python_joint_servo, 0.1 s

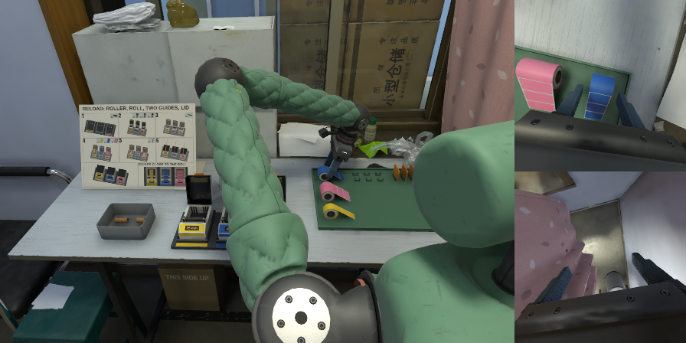R joints -29 128 28 94 122 -82 20, 755 -519 277, 0 0 -100, 0 -100 0, 110. L joints 115 22 -126 95 103 -81 154, 810 104 48, 0 34 -94, 100 0 0, 61. Torso joints 456. Base. Camera -219 263 726, 83 8 -56, 6 -100 -4
right.servo_j([-0.507, 2.229, 0.495, 1.638, 2.127, -1.429, 0.354])
right.gripper.move(0.110)
left.servo_j([2.013, 0.377, -2.199, 1.656, 1.803, -1.419, 2.680])
left.gripper.move(0.061)
torso.move(0.456)
base.move(0.000, 0.000, 0.000)

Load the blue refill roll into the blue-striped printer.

left.servo_j([2.010, 0.378, -2.201, 1.656, 1.800, -1.415, 2.679])
